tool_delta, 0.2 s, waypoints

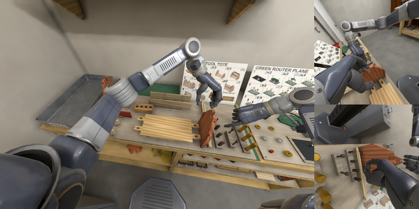R 409 470 307, -3 87 49, -93 15 -34, 0, tips 33 78 94, 29 110 121, 5 40 64, -10 37 59, -22 38 54. L 215 350 309, -6 94 -33, -96 3 26, 40, tips 15 -19 125, 21 -74 125, 4 -74 125, -12 -75 122, -27 -77 110. Base. Head 9 49. Camera 624, 0 75 66, 100 0 0

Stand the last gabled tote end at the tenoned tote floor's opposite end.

R500500500500500500500t499500500i500500500m500500501r500500500l500500500 L495555496499490500501t500500500i500500500m500500500r500500500l500500500 B500500500
